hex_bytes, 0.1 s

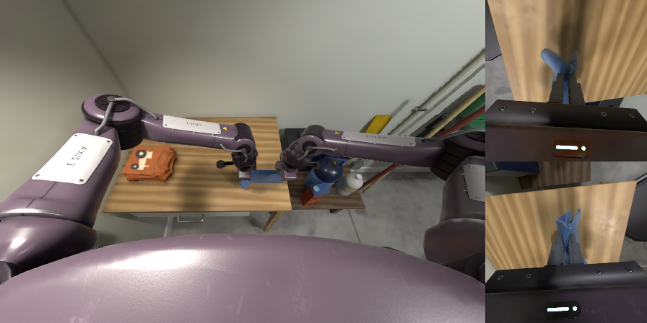R 171 633 339, -3 96 26, -1 26 -97, 8. L 10 633 341, 3 97 26, 0 -26 97, 8. Base. Head 0 58. Camera 1236, 0 85 53, 100 0 0

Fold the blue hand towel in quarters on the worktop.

800800800800800800F447F27FE7FF800800800F3A800800800800800
